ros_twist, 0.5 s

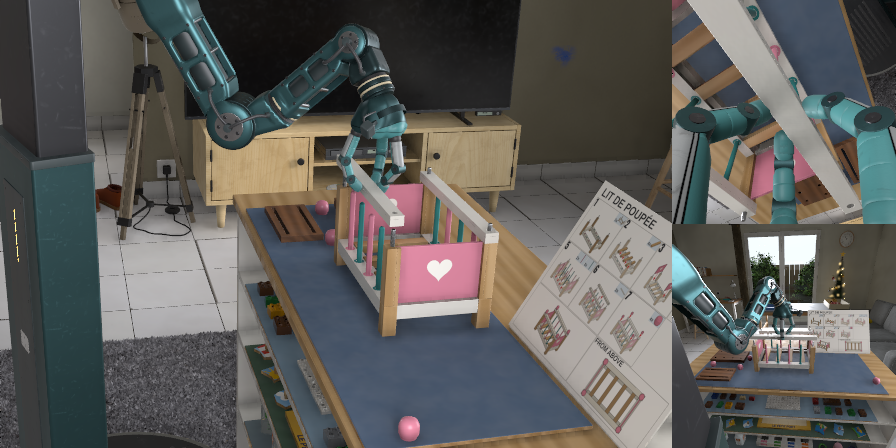R 359 -329 226, -5 2 -100, -21 98 2, 27, tips 0 -20 150, 23 13 152, -17 10 150. Base. Camera -617 -1673 795, 52 77 -36, 84 -54 4

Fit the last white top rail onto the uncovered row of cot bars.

twist: {linear: {x: 0.000, y: -0.004, z: -0.012}, angular: {x: 0.01, y: 0.01, z: -0.01}}
gripper: {position: 0.012}
thumb: {thumb_x: 0.000, thumb_y: 0.000, thumb_z: 0.000}
index: {index_x: 0.000, index_y: 0.000, index_z: 0.000}
middle: {middle_x: 0.000, middle_y: 0.000, middle_z: 0.000}
cmd_vel: {linear: {x: 0.000, y: 0.000}, angular: {z: 0.000}}
